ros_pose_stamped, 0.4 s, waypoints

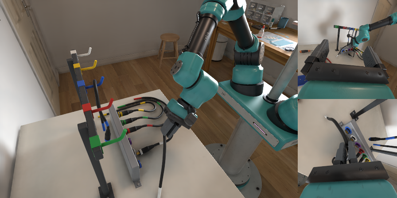R 679 140 193, 66 19 -73, 74 -35 57, 9. L 348 405 339, 85 -46 28, -47 -88 0, 94. Camera 864 480 665, -25 -72 -65, -94 33 1
right_pose: {position: {x: 0.6791, y: 0.1400, z: 0.1933}, orientation: {x: 0.747, y: 0.554, z: 0.344, w: 0.130}}
right_gripper: {position: 0.0090}
left_pose: {position: {x: 0.3476, y: 0.4054, z: 0.3392}, orientation: {x: 0.583, y: -0.148, z: 0.775, w: 0.194}}
left_gripper: {position: 0.0940}

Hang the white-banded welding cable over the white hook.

right_pose: {position: {x: 0.7418, y: 0.1059, z: 0.3316}, orientation: {x: 0.619, y: 0.545, z: 0.509, w: 0.246}}
right_gripper: {position: 0.0004}
left_pose: {position: {x: 0.3477, y: 0.4054, z: 0.3391}, orientation: {x: 0.583, y: -0.148, z: 0.775, w: 0.194}}
